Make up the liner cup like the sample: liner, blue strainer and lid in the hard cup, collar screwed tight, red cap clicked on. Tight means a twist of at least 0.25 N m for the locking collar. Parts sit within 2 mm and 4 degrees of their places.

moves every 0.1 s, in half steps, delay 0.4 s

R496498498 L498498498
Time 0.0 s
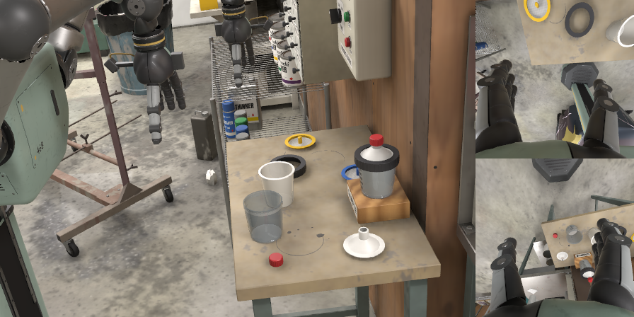C529 R452628531500600500509500600126t500425645i523574647m500574647r477574647e416557466 L487651646500600500491500400126t500576645i523426647m500426647r477426647e411555655

hold
L496496502500498500500
R498500498 L493494507500496498500
L491492513498492498500
L488492519498490498500
L486490525498486496500
L483490531498484496500
L479490534496482496500e474500518
L477490536494478496500e470502520
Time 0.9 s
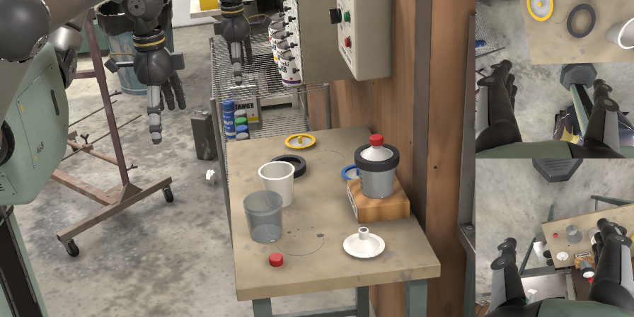C529 R452628531500600500509500600126t500425645i523574647m500574647r477574647e416557466 L486650649501600498495499400126t500576645i523426647m500426647r477426647e410555656

L475492538494476496500e468506525
L470496542494474496500e463512531
L468498543492472495500e459514535
L464502541490470495500e457518536
L463506537488468497500e457522536
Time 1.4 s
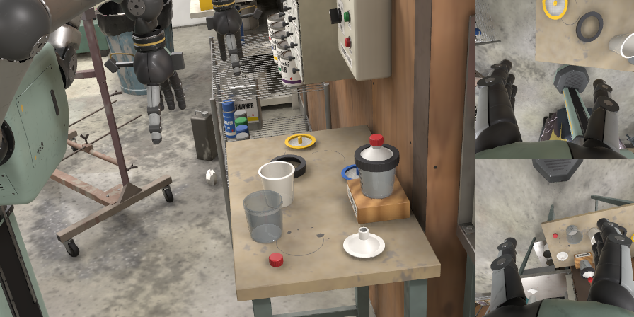C529 R452629531500600500509500600126t500425645i523574647m500574647r477574647e416557466 L482648658506600495513495401126t500576645i523426647m500426647r477426647e402556662

L463512533486468497500e457528538
L463518529484468497500e454534540
L462524523482468498500
L463530515480470500500
L465534507480470502500
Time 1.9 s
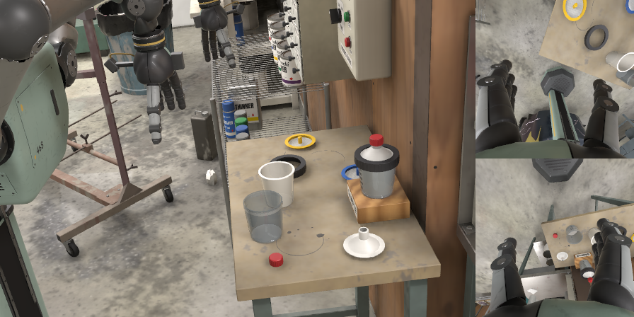C529 R452628531500600500509500600126t500425645i523574647m500574647r477574647e416557466 L473649669512599488539484409126t500576645i523426647m500426647r477426647e390560672

L468540497478470502500
L473544486476472504500
L478546474475474506500e479570536
L483548462475476508500e485574535
L490548451473480508500e491580533
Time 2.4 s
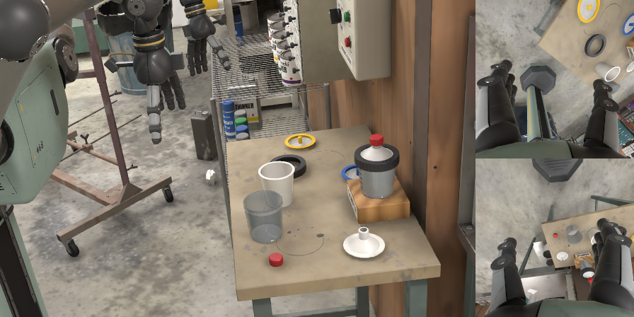C529 R452628531500600500509500600126t500425645i523574647m500574647r477574647e416557466 L465657674517595474563469429126t500576645i523426647m500426647r477426647e377572684

L495546439473484508500e502578528
L498542428473486510500e510576523
L503538420475488512500e518576520
L504534410477492514500e529574516
L506526404479496514500e539570511
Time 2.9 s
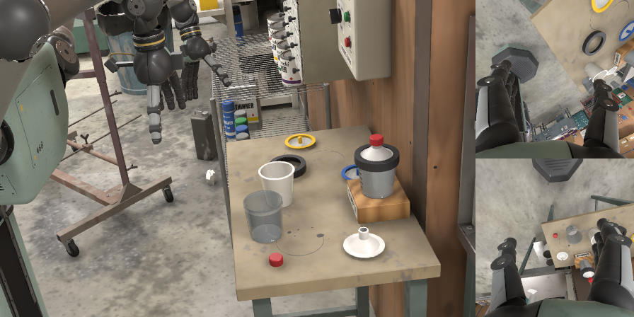C529 R452628531500600500509500600126t500425645i523574647m500574647r477574647e416557466 L461670665519588456579459454126t500576645i523426647m500426647r477426647e370591693

L507518398483500513500e548560504
L507512396485502513500e554554503
L505506396487502515500e560548497
L503500398491504513500e565540491
L497498399495508514500e567532490
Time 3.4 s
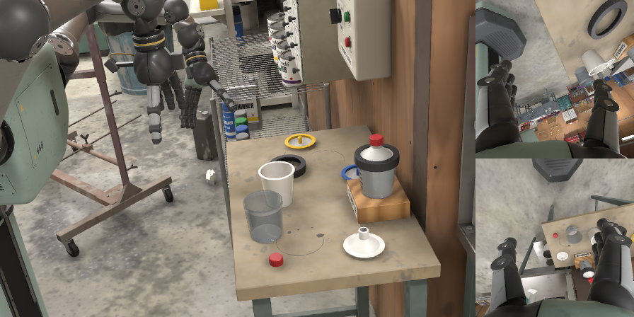C529 R452628531500600500509500600126t500425645i523574647m500574647r477574647e416557466 L462679644514579440586461468126t500576645i523426647m500426647r477426647e376610698

L494496405499508514500e571520486
L491490413503510510500e572508482
L487490419507510511500e572496478
L484490426509508511500e570484478
L483490436513508507500e566480474
